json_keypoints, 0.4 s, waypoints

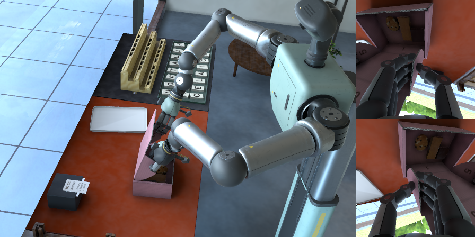R 531 -236 174, 42 25 -87, -3 96 26, 0, tips 0 -9 144, 23 8 147, 0 7 147, -23 6 146. L 566 -19 176, 33 -36 -87, 33 91 -26, 0, tips 0 8 144, 23 -7 147, 0 -7 147, -23 -7 147. Base. Camera 688 1214 1344, -13 -79 -60, -99 10 8
{"right": {"points": [480.8, -266.4, 278.4, 531.5, -245.6, 171.2, 530.8, -226.3, 176.5], "thumb": [0.0, -8.6, 144.3], "index": [23.0, 8.2, 146.7], "middle": [0.0, 6.8, 146.9], "ring": [-23.0, 5.9, 146.5]}, "left": {"points": [526.6, 25.1, 280.5, 569.3, -9.6, 173.4, 562.7, -27.7, 178.6], "thumb": [0.0, 8.3, 143.8], "index": [23.0, -7.3, 146.6], "middle": [0.0, -6.8, 146.6], "ring": [-23.0, -6.5, 146.7]}, "base": [0.0, 0.0, 0.000]}

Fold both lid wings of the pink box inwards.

{"right": {"points": [427.0, -256.7, 228.1, 509.0, -233.0, 143.2, 508.2, -214.2, 150.0], "thumb": [0.0, 6.0, 137.4], "index": [23.0, -0.4, 143.0], "middle": [0.0, -2.3, 142.8], "ring": [-23.0, -2.3, 142.6]}, "left": {"points": [474.1, 33.0, 226.2, 545.2, -15.1, 141.7, 538.5, -32.7, 148.4], "thumb": [0.0, -5.6, 137.8], "index": [23.0, 0.1, 143.1], "middle": [0.0, 2.1, 142.5], "ring": [-23.0, 2.5, 142.8]}, "base": [0.1, 0.1, 0.000]}
